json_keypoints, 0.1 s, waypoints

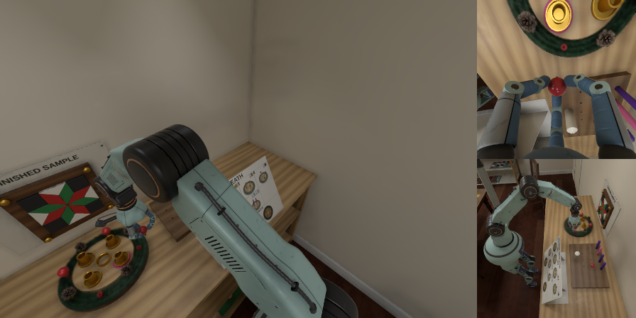R 562 129 158, 1 0 -100, 75 -66 1, 27, tips 0 -20 147, 19 12 146, -19 11 147. Base. Camera 30 148 782, 56 -57 -60, -71 -70 0
{"arm": {"points": [561.3, 129.7, 277.8, 544.2, 144.4, 157.7, 579.5, 113.7, 158.0], "thumb": [0.0, -19.9, 146.8], "index": [19.1, 11.5, 146.1], "middle": [-18.8, 11.4, 146.7]}, "base": [0.0, 0.0, 0.000]}

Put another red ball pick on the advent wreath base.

{"arm": {"points": [548.5, 188.8, 270.7, 535.6, 197.6, 150.7, 562.8, 180.6, 150.8], "thumb": [0.0, -9.8, 142.6], "index": [6.8, 4.8, 140.6], "middle": [-5.7, 3.0, 140.4]}, "base": [-0.1, 0.6, 0.000]}
